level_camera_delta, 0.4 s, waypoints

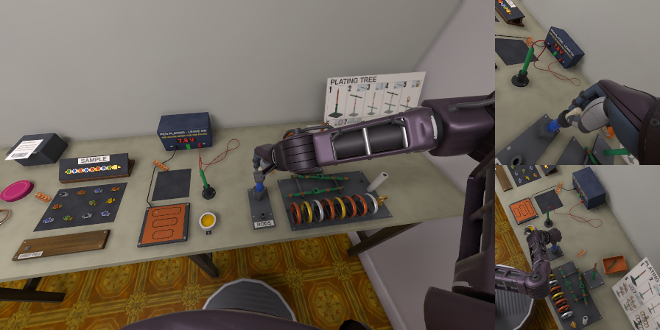R 38 403 309, -5 100 4, -39 -5 92, 5, tips 14 29 104, 21 46 105, 6 46 105, -9 36 47, -18 35 42. Base. Head 7 51. Camera 562, 0 78 63, 100 0 0

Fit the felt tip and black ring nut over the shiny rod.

R500514500500500500495t500516494i498492497m500492496r500500500l500500500 B500500500
